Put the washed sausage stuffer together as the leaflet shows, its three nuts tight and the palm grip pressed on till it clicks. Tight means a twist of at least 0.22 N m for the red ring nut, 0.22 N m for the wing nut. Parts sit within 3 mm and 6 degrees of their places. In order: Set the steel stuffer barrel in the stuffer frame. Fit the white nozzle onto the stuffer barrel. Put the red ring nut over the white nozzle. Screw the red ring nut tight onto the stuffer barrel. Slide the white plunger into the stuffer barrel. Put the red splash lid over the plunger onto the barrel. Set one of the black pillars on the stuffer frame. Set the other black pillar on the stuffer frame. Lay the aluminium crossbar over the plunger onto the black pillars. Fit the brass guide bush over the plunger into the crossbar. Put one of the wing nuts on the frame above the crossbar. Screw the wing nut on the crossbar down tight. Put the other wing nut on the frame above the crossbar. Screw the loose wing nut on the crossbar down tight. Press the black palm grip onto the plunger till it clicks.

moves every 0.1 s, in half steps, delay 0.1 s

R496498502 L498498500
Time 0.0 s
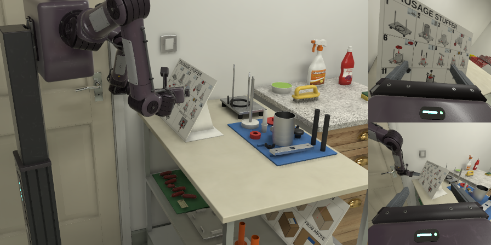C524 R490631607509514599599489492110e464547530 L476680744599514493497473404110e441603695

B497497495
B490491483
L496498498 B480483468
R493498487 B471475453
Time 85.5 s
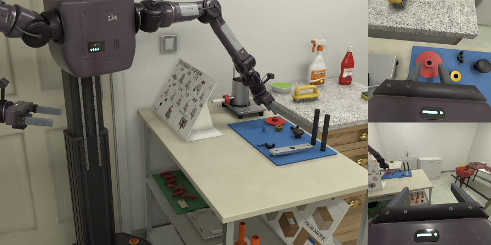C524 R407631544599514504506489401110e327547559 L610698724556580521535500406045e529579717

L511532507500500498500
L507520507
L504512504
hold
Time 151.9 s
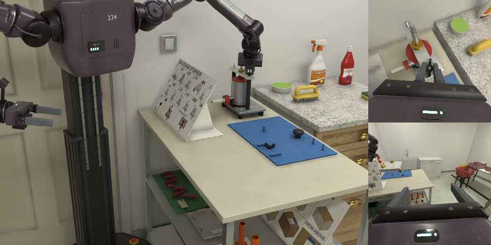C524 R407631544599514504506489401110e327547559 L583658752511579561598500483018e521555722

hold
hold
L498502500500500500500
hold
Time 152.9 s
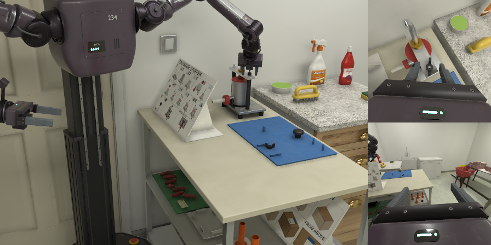C524 R408631544599514504506489401110e327547559 L583659751511581557598500480050e519554722

L496480498446522516500e466482520
L496480498452520513500
L498486498465514510500
L498488498469512511500
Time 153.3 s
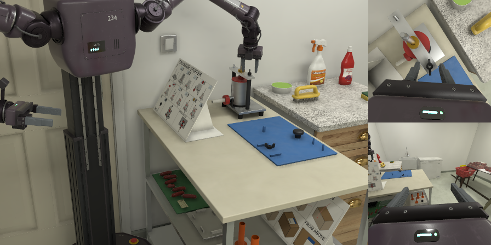C524 R407631544599514504506488401110e327547559 L582655751507597525594502466050e513550726

L503490494471512509500
L526490485477510506500
L547494473483506504500
L549498471492502503500
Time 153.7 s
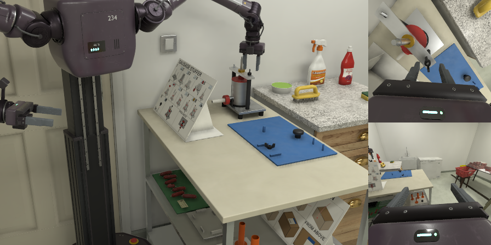C524 R407630544599514504506488401110e327547559 L587653748502600502590500457050e519555723

L539500478
L519500490
hold
hold
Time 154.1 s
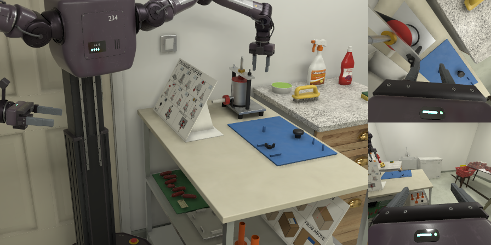C524 R408631543599515504506489401110e327547559 L594653744500600500590500457050e524559719

hold
L496498500
hold
L498508500
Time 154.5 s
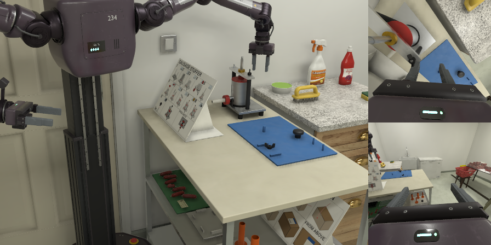C524 R407631544599514504506488401110e327547559 L594653744500600500590500457050e524559719

L498522500
L489524493
L472510481
L460498482
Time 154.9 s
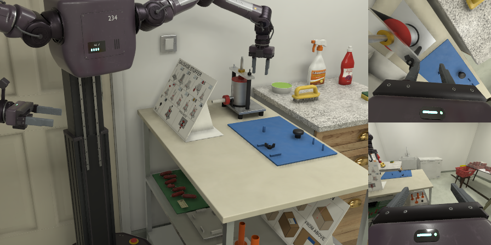C524 R408631544599515504506489401110e327547559 L593657743500600500590500457050e522558721

L454496495
L458498516
L468498533
L487498545
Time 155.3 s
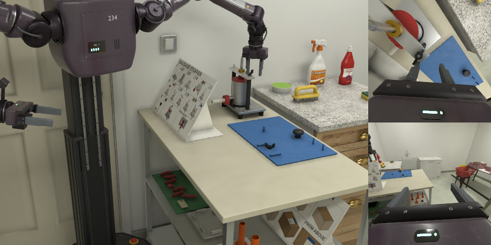C524 R407631544599514504506489401110e327547559 L585657742501600500590499457049e517554725

L509498551
L525500545
L539500530
L542500506
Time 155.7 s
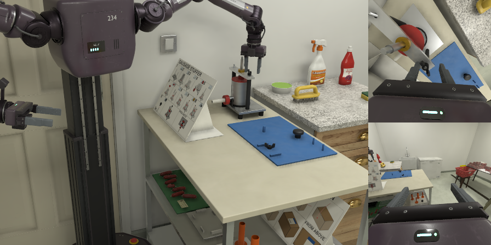C524 R407631544599514504506489401110e327547559 L588657753500600500590500457050e522560722

L536500486
L521498468
L505498454
L489498453
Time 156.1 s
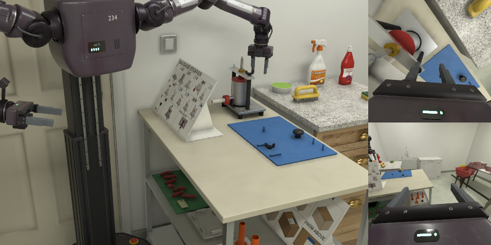C524 R408631544599515504506489401110e327547559 L594658750500600500590500457050e526563718

L472496457
L459498470
L453498491
L458498514
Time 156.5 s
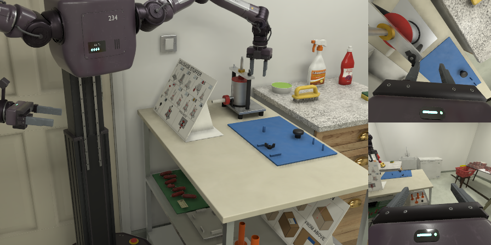C524 R408631544599514504506489401110e327547559 L589658741501600501590500457050e519555723

L468498533
L483498544
L503498551
L521498546
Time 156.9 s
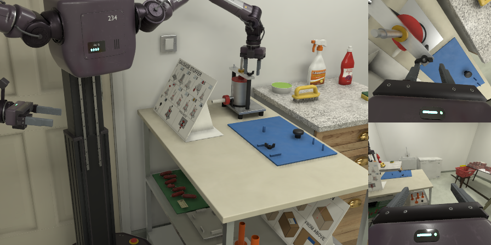C524 R407631544599514504506489401110e327547559 L584658746501600500590499457050e517554725

L537498534
L541500512
L537500490
L525500470
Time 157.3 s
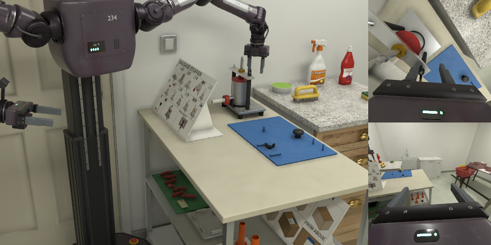C524 R408630544599514504506489401110e327547559 L591658753500600500590500457051e524561720

L509498455
L491498451
L474496457
L459498470
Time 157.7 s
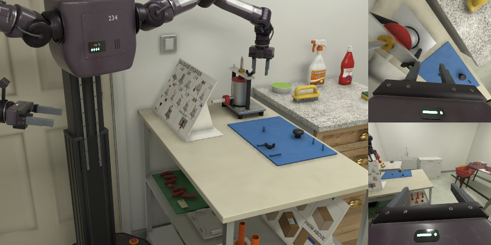C524 R408631544599515504506489401110e327547559 L594658745500600501590500457050e525560719

L453498489
L457498509
L467498529
L481498542
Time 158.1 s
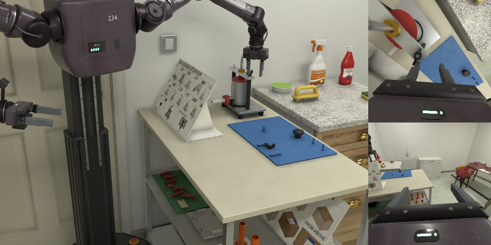C524 R407631544599514504506489401110e327547559 L586658742501600500590499457049e518554724

L500498552
L519498548
L534498538
L541500516
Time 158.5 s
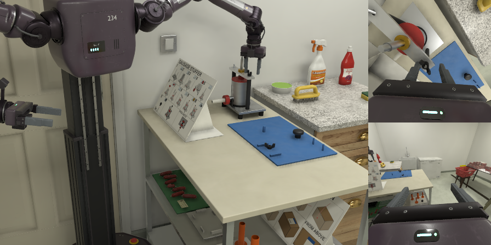C524 R407631544599514504506489401110e327547559 L587658752500600500590500457050e522559722

L537500494
L527500473
L513500457
L495498451
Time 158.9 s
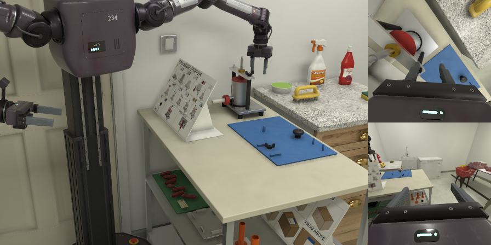C524 R408631544599515504506489401110e327547559 L594658749500600500590500457050e526562718

L477496455e478476520
L463496466498500500500
L453498485
L455498507
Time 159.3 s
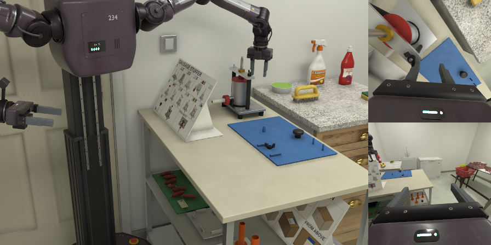C524 R408631544599514504506489401110e327547559 L589658741500600500590500456050e520556723

L465498526
L479498542
L497498550
L500498540
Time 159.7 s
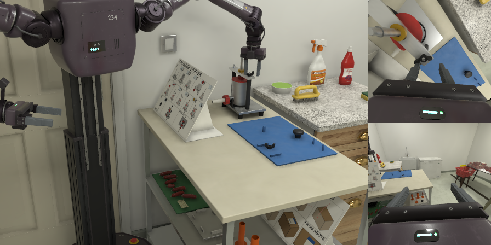C524 R407631544599514504506489401110e327547559 L584658746500600500590499456049e517554725

L488496519
L482496502
hold
hold
